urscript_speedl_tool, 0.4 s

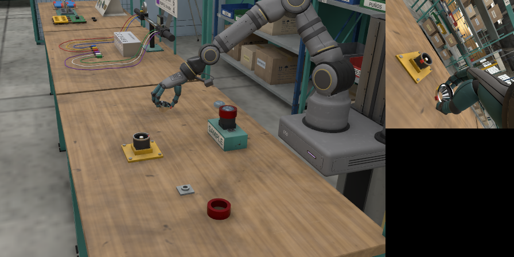R -83 534 1339, -28 96 10, -90 -22 -39, 40, tips 13 12 104, 20 64 105, 5 65 105. Base. Camera 653, 1 42 91, 100 -2 0

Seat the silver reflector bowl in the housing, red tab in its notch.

speedl(in_tool([0.096, 0.139, 0.006, 0.19, 0.30, -0.61]), a=5)
rq_move(175)
set_thumb([0.000, 0.000, 0.000])
set_index([0.000, 0.000, 0.000])
set_middle([0.000, 0.000, 0.000])
set_base([0.000, 0.000, 0.000])
